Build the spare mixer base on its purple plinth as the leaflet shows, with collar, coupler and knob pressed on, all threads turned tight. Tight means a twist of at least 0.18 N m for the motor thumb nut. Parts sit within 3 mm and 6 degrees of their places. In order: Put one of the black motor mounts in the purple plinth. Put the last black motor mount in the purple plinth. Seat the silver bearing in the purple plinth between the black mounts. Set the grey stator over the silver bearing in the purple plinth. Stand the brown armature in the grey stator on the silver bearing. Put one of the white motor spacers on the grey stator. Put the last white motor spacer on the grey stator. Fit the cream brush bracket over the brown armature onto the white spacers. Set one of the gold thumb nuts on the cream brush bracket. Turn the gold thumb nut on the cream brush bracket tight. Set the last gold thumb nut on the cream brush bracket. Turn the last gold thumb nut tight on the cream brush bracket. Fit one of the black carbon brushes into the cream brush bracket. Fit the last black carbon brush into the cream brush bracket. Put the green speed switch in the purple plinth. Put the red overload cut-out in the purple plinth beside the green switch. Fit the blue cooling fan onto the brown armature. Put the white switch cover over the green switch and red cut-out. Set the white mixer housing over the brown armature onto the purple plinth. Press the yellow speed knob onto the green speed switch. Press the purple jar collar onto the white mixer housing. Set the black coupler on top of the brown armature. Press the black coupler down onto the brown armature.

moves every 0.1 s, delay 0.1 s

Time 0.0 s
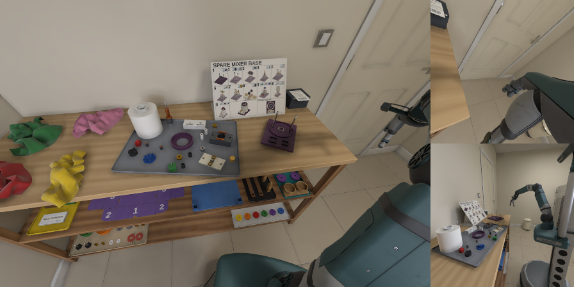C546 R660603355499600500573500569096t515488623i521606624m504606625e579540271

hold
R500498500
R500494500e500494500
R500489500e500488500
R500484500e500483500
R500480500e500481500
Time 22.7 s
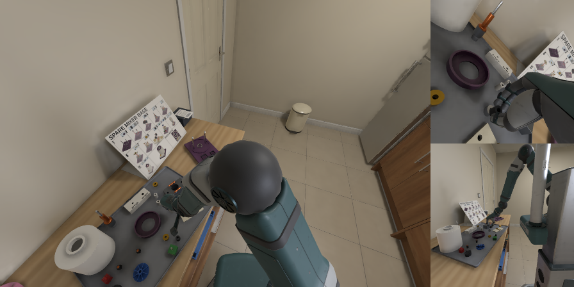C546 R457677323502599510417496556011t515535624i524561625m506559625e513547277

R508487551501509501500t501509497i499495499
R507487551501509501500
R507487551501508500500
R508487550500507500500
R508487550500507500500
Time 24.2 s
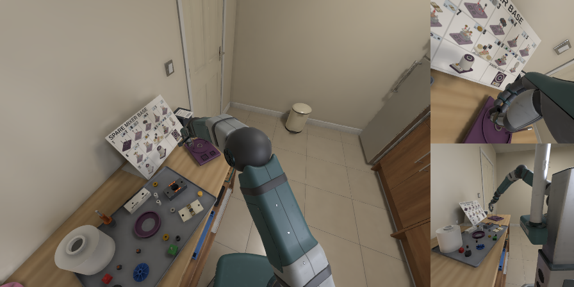C546 R468656403505599509446495584010t516535624i524561625m507559625e520566306

R505491532501503501500
R504493523501502501500
R503496513
hold
hold
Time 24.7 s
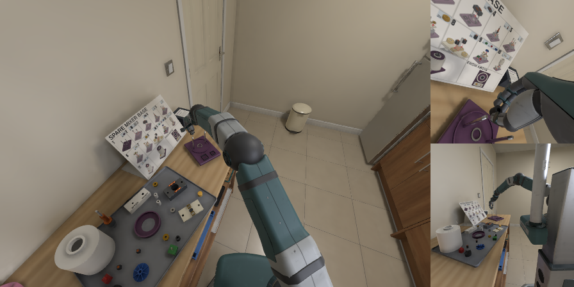C546 R470652419505599509450494586010t516535624i524561625m507559625e520576313

hold
R500501500
R501503500500501501500
R501505499499503502500
R502505499499503502500
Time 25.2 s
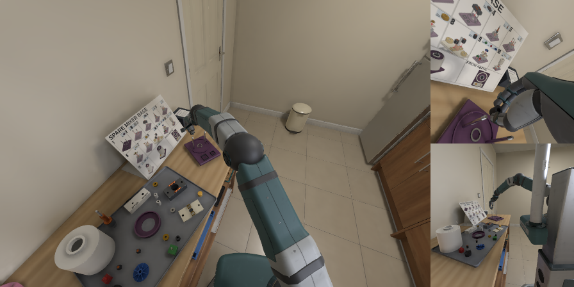C546 R470652419504599510451494587010t516535624i524561625m507559625e520576313

R502505499499502501500
R501505499
R500506500
R500506500
R500506500
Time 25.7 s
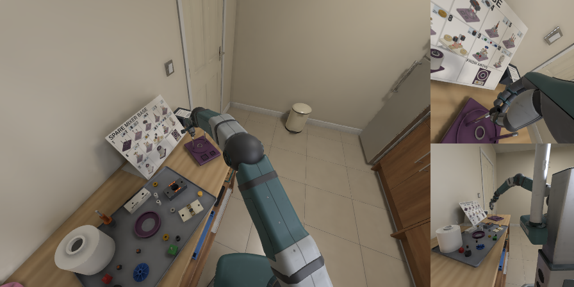C546 R471655419502600508454494588010t516535624i524561625m507559625e520577314

R500506499
R500505499
R500505500t499508497i499494498m499497499
R500504500
R500502500
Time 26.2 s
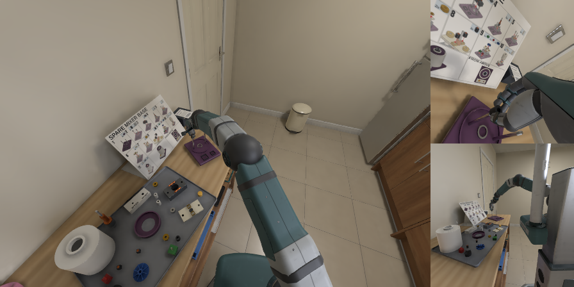C546 R471658418502600508453494588010t516535624i524561625m506559625e520578314

Rt500505499i499497499m500498500
hold
hold
R500509500
R500518500
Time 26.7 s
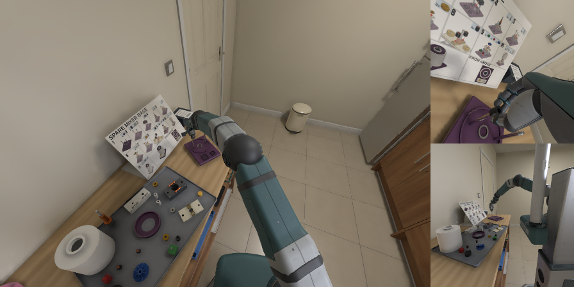C546 R471659418502600508453494588011t514535624i523561625m506559625e520579314

R500523500
R501523500
R501523500
R500524500
R500524500
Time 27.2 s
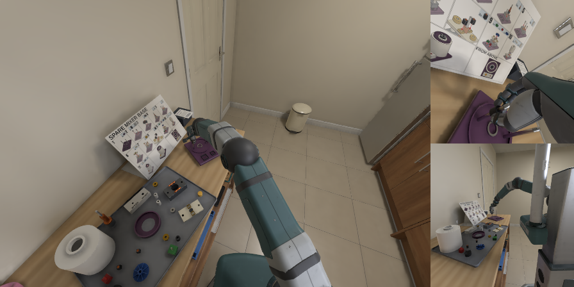C546 R471670419502600508453494588010t515535624i523561625m506559626e519584317

R500523500
R500519500
R500514500
R500507500
R501503499t501506498i500496498m500497498
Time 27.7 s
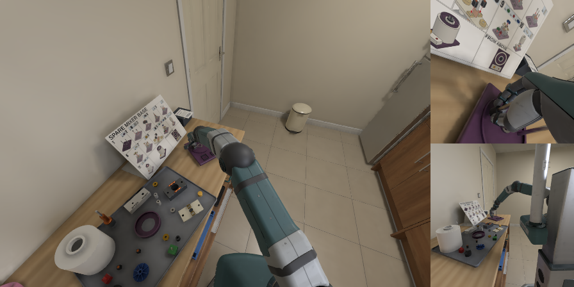C546 R471681419502600508453494588011t514535624i523561625m506559626e518590319

R501503499t502507498i500495499
Rt502509497m500497498
R500500500i499495499m500497499
Rt500509497
Ri498494498m500496499
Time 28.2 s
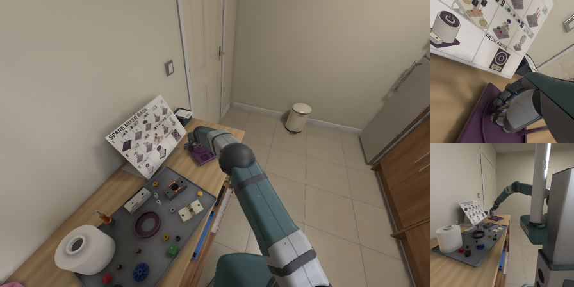C546 R471681419503600508453494588010t516535624i524561625m506559625e518591319

hold
R500500500
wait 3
Rm500497499
R500501499t500504499i500497499m500499499
R500503499t500499500i500501500m500501500
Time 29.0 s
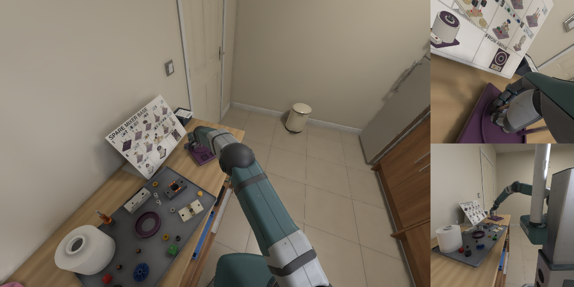C546 R471681419503600508453494588010t515535624i523561625m506558625e518591319

R499504499t500498500i500503500m500502500
Rt500496500i500504500m500504500
R500503498t500496500i500504500m500504500
Ri500501500m500504500
Rt500498500m500503500
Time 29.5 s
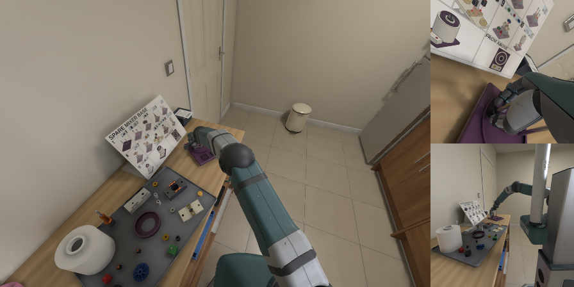C546 R471681419502600508453494588018t515531624i524565625m506563625e518591319

R500503499t500498500i501500500
Ri500501500
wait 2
R500500499t500498500i500501500m500502500
R500488499t500497500i500503500m500503500
R500473499
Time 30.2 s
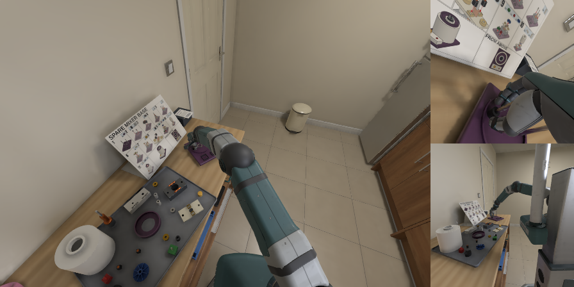C546 R471681418503600507453495588024t515527624i524567625m506567625e518591319

R500457499
R500450497
R500450488500499500500
R499458476500498500500
R499476462500497499500
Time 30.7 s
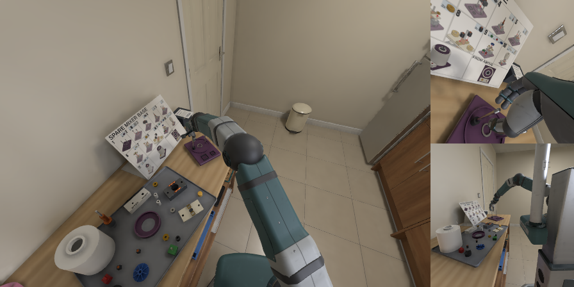C546 R470658415502600508453494588028t515525624i524569625m506568625e520577313

R498494452500496499500
R497505447499495499500
R497509446499495499500
R497510446500494499500
R497510446500494499500
